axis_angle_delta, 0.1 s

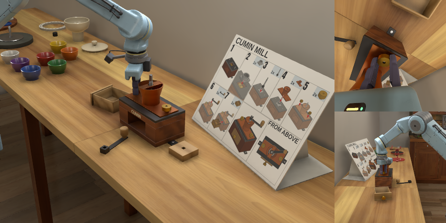R 562 -316 111, 1 0 -100, 70 71 0, 25. Base. Camera -138 -1375 672, 54 71 -45, 79 -61 1

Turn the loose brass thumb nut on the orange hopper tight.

position: 0.3 -0.6 0.0; rotation: 0.00 0.00 -1.00 29.5; gripper: 0.0
base: 0.0 0.0 0.0
